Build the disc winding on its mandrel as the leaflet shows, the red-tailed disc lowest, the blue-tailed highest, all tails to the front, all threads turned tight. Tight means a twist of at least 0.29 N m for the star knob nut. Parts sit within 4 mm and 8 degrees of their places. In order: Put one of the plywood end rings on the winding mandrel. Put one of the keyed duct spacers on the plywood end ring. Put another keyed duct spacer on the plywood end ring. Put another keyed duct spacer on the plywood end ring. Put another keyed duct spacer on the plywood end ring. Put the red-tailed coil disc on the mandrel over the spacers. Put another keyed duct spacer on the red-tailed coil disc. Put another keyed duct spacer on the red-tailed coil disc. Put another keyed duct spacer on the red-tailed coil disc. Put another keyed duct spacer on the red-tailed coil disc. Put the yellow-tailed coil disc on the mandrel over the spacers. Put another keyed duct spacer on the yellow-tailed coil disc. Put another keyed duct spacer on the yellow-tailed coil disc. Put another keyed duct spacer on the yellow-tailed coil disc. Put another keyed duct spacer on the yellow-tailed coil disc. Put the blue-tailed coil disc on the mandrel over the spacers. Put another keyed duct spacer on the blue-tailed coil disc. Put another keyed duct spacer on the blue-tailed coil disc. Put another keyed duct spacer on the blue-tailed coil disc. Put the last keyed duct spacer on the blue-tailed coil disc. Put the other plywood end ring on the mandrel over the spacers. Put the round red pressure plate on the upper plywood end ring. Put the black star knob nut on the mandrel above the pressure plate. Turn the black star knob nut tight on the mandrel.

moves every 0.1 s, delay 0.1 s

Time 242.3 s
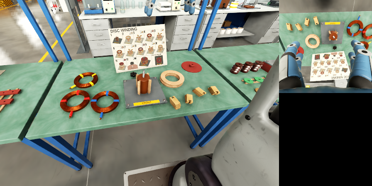C546 R525521368500600500402500482126t518426647i518574647m482574647r482426647e541470276

hold
B500504500
B500516500
B500531500
B500546500
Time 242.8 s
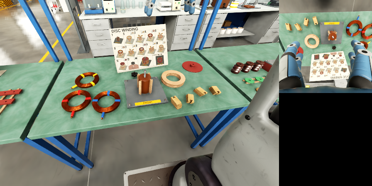C546 R525521368499600500402499482126t518426647i518574647m482574647r482426647e541470276

B500556500
B500562500
B500562500
B501556500
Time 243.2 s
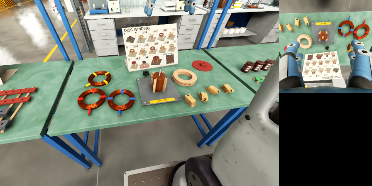C546 R525521368499600500402500482126t518426647i518574647m482574647r482426647e541470276

B501547500
B500534500
B499518500
hold
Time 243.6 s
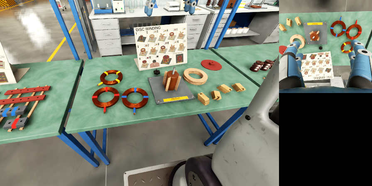C546 R525521368500600500402500482126t518426647i518574647m482574647r482426647e541470276

hold
hold
hold
hold
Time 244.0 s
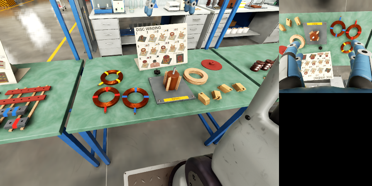C546 R525521368500600500402500482126t518426647i518574647m482574647r482426647e541470276

R509511506500502500500
R519524512500504500500
R530537518500506500500
R535542521500508500500
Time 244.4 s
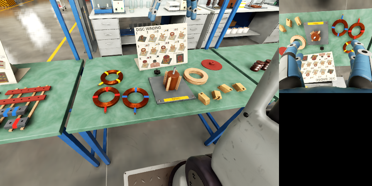C546 R532530373499600500401499487126t518426647i518574647m482574647r482426647e542471279

R538547524500509500500
R538547524500510500500
R538547523501511499500
R539548524501511499500
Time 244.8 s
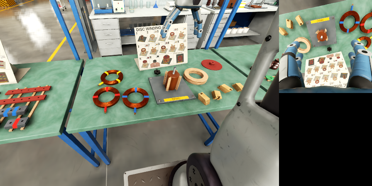C546 R548549383499600500400499501126t518426647i518574647m482574647r482426647e545474290

R539548524500511499500
R539548524500511500500
R538547524501511500500
R538547524501511499500
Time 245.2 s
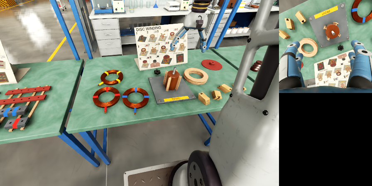C546 R563569393499600500401499517126t518426647i518574647m482574647r482426647e551480304

R538547524500511499500
R538547524500511499500
R539547524501511500500
R538548524501511500500
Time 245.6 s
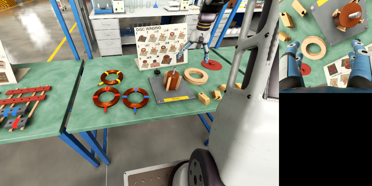C546 R579588403499600499405500532126t518426647i518574647m482574647r482426647e559490318

R538547523501510500500
R536546523500510499500
R533542521500508499500
R529537518501507499500
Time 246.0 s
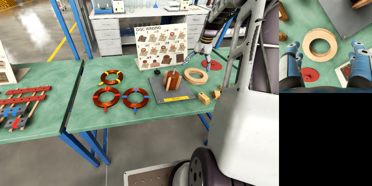C546 R594607412499600499411500545126t518426647i518574647m482574647r482426647e569505331

R521529513501505500500
R514524509501504500500
R507514505
hold
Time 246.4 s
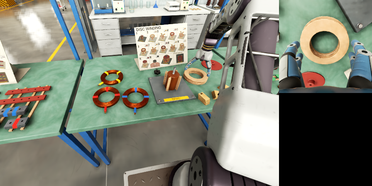C546 R601617416499600500413499550126t518426647i518574647m482574647r482426647e573513337

hold
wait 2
Rt500495498i500505498m500505498r500495498
Rt500486492i500515493m500515493r500485493
Rt500478485i500523486m500523486r500477486
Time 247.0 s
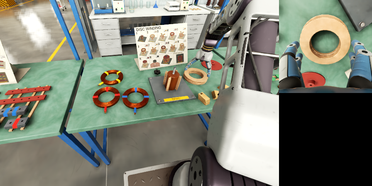C546 R601617416500600500413499550126t518421644i518579645m482579645r482421645e573513336

Rt500478483i500523484m500523484r500477484
Ri500516487m500516487r500484487
Ri500509493m500509493r500491493
Rt500498498
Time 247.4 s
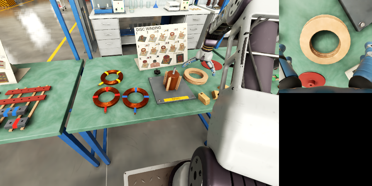C546 R601617416500600500413499550126t518399628i518601630m482601630r482399630e573513336

hold
R500502500
R501512501
R502523502
R502526502499500500500
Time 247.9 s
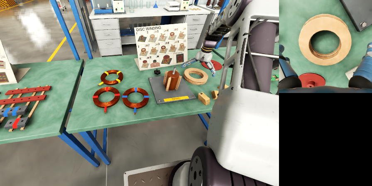C546 R601621417499600500413500550126t518399627i518603629m482603629r482397629e574515338

R501520501
R500512500
hold
hold
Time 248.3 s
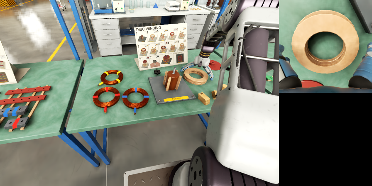C546 R601627417500600499413500550126t518399627i518603629m482603629r482397629e575518340

hold
hold
hold
R501500501
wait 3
Rt500502501i500498501m500498501r500502501
Rt500505504i500494504m500494504r500506504
Rt500509507i500490506m500490506r500510506
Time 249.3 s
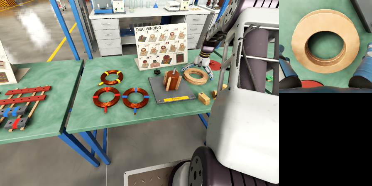C546 R602627417500600499413500550126t518400628i518601629m482601629r482399630e575519340

Rt500511509i500489507m500489507r500511507
Rt500511509i500488507m500488507r500512507
Rt500511508i500490507m500490507r500510507
Rt500511507i500490506m500490506r500510506
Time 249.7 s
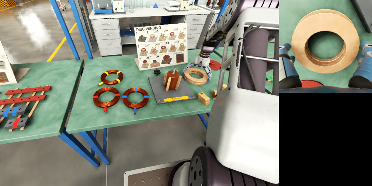C546 R602627417500600499413500550126t518412638i518589637m482589637r482411637e575518340

Rt500500499i500499501m500496503r500501501
Rt500511505i500480508m500481508r500519508
Rt500526508i500459511m500459511r500540511
Rt500538510i500441510m500442509r500558510
Rm500444509r500558509
hold
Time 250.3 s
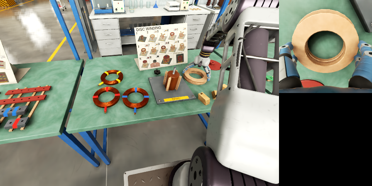C546 R602626417500600499414500550126t519416640i518585640m482584640r482416640e575518340

Rt499537509
hold
R500500499
R498492499
R496482497500501500500
R489468494501504499500
R481458489500507500500
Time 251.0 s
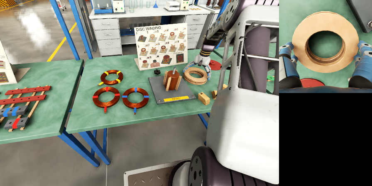C546 R601622416500600499414500551126t519416640i518585640m482584640r482416640e573514337

R472452484500509500500
R468452481500511500500
R464452478500513500500
R464453478500513500500
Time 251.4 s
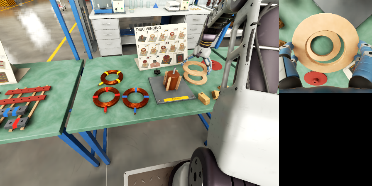C546 R589603410500600500422500563126t519416640i518585640m482584640r482416640e564498326

R463454478500514500500
R461458477499514500500
R455469474499513501500
R451483471500513501500
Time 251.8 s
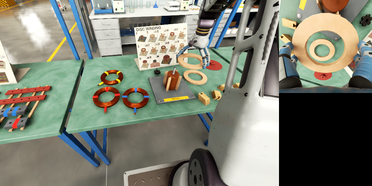C546 R573586400501600500436500577126t519416640i518585640m482584640r482416640e555486313

R451498470500513500500
R455510472500512500500
R466524479499510500500
R478533487499508501500
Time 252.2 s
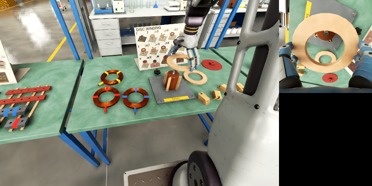C546 R554586388501600501451500587126t519416640i518585640m482584640r482416640e547480305

R488534494500505501500t498538509i501443509m501446509r501556509
R494525496500503501500
R498514498500502500500
hold
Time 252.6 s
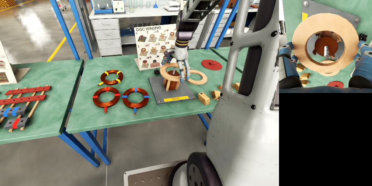C546 R549598385500600500457500590126t519416640i518585640m482584640r482416640e546482308

hold
R500499500
hold
R501500502
R501500504
R501501503
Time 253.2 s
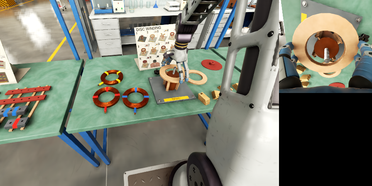C546 R550599386500600500457500590126t519416640i518585640m482584640r482416640e547483309

R500501501
R500504500
R500506500
R500511500
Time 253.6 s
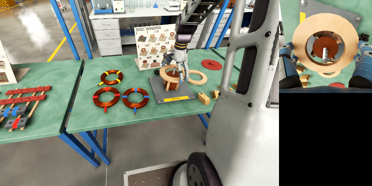C546 R550601386500600500457500590126t519416640i518585640m482584640r482416640e547483310

R500516500i501443509m501446509r501556509
R500520500i501443509m501446509r501556509
R500521499i501443509m501446509r501556509
R500518500i501443509m501446509r501556509
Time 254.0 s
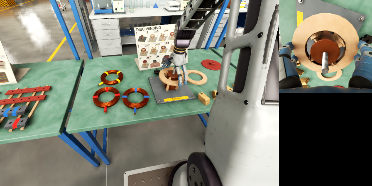C546 R550607386500600500457500591126t519416640i518585640m482584640r482416640e547486314

R500513500i501443509m501446509r501556509
R500506500i501443509m501447509r501556509
Ri501443509m501447509r501556509
Ri501443509m501447509r501556509
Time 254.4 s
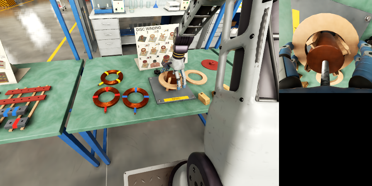C546 R550612386500600500457500591126t519416640i518585640m482584640r482416640e547487316

Ri501443509m501447509r501556509
R500500500t499529509i501457511m501460510r501542510
Rt499509504i500486506m500487506r500514506
R500501500t500499500i500501500m500501500r500499500
R500500500
R500499500t500500499i500500499m500500499r500500499
R500498500t500498498i500502498m500502498r500498498
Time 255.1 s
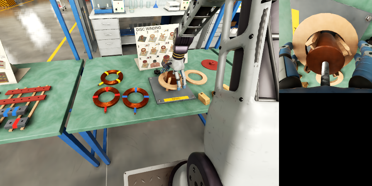C546 R550612386500600500457500591126t519415640i518586639m482585640r482415640e547487316

Rt500494495i500507495m500507495r500493495
R500499500t500492494i500511493m500511493r500489493
R500497500t500492494i500511493m500511493r500489493
R500492500i500507496m500507496r500493496
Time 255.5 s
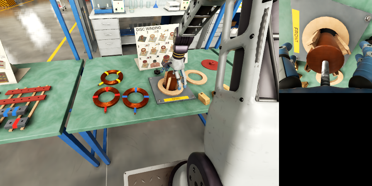C546 R550612386500600500457500591126t519409635i518593634m482593635r482407634e547487316

R500488500i500502499m500502499r500498499
R500490500i500499501m500499501r500501501
hold
Ri500498501
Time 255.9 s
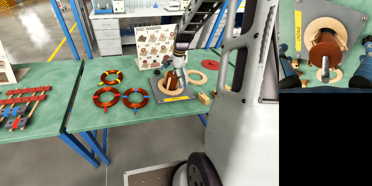C546 R550608386500600500457500590126t519405632i518597632m482597632r482403632e547486314

hold
R500498500t500502502
R502486500500502500500t500505504i500496502m500495502r500505502
R508472500500505500500t500508507i500493505m500492505r500508505
R524467499500513500500t500510508i500490507m500490507r500510507
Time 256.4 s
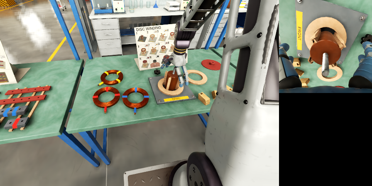C546 R551603386500600500460500592126t519409636i518592635m482592635r482408635e547484311

R541472497500521500500t500511508i500489508m500489508r500511508
R555487496500526500500t500512507i500488508m500488508r500512508
R560501496500528500500t500512506i500488507m500488507r500512507
R562512496499530500500t500510504i500488505m500488505r500512505
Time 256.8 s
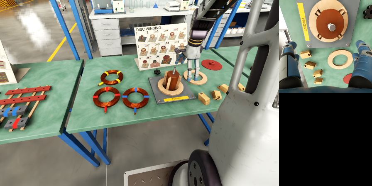C546 R571596385500600500493500600126t519423645i518579644m482579644r482421644e555483308

R562514496500531500500i500488503m500488503r500512503
R562517496500532500500t500504500i500489501m500489501r500511501
R561517496500532500500t500503499i500490500m500490500r500510500
R561517496500532499500t500505500i500490500m500490500r500510500
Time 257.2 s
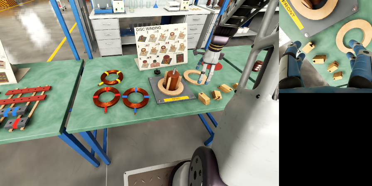C546 R596603384499600500537501593118t519431647i518565647m482565647r482435647e568488312

R561516496500531499500t500506500i500490500m500490500r500510500
R560516496500530499500t500508500i500489500m500489500r500511500
R558516496500528499500t500510500i500490500m500490500r500510500
R553515496500524499500t500509500i500495500m500496500r500504500
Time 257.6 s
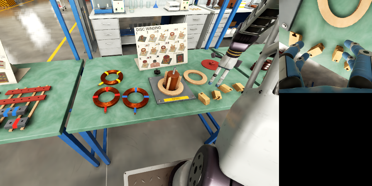C546 R621609382499600500573501569096t519440647i518552647m482552647r482448647e581495315

R545514497500519500500t500509500i500497500m500497500r500503500
R534513498500514500500t500502500i500498500
R524513499500510499500t500506500i500483499m500483499r500517499
R512508499500506499500t500499500i500499500m500499500r500501500
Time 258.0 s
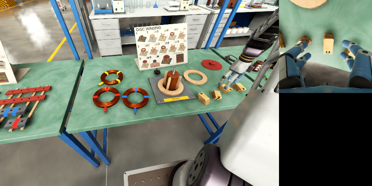C546 R636615381499600500586501551083t519447647i518547647m482547647r482453647e590502317

Rt500502500
R500500500t500502500i500507500m500507500r500493500
Ri500504500
hold
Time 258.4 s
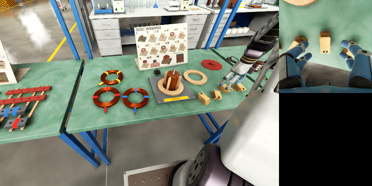C546 R637616381499600500587501549082t519451647i518548647m482548647r482452647e591502318

Rm500501500r500499500
R500504500t500504500i500496500m500497500r500503500
R499512499t500507500i500492500m500493500r500507500
R499518498t500510500i500489500m500490500r500510500
R499517499t500509500i500488500m500488500r500512500
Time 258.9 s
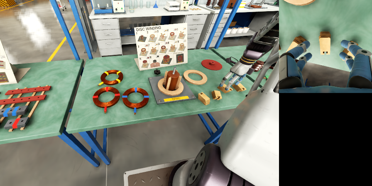C546 R637619381499600500587501549072t519456647i518544647m482545647r482455647e592504319

R500511500501500499500t500509500i500488500m500488500r500512500
R500505500t500509500i500488500m500488500r500512500
Rt500510500i500488500m500488500r500512500
Rt500511500i500488500m500488500r500512500
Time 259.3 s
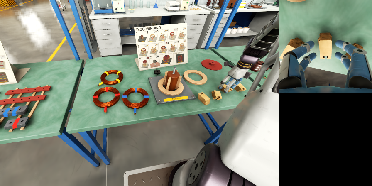C546 R637623381500600501587500549047t519467647i518530647m482531647r482469647e592505319

Rt500511500i500489500m500489500r500511500
Rt500506500i500495500m500495500r500505500
Ri500499500m500499500r500501500
Rt500504498i500494498m500494498r500506498
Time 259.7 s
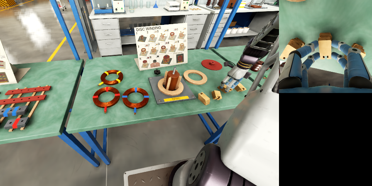C546 R637622381500600501587500549029t519477647i518522647m482523647r482477647e592505319

Rt500507497i500489496m500489496r500510496
R498495500t500511496i500483494m500483494r500517494
R495485501t500517494i500475490m500475490r500525490
R484476503500498500500t500519493i500473488m500473489r500527489
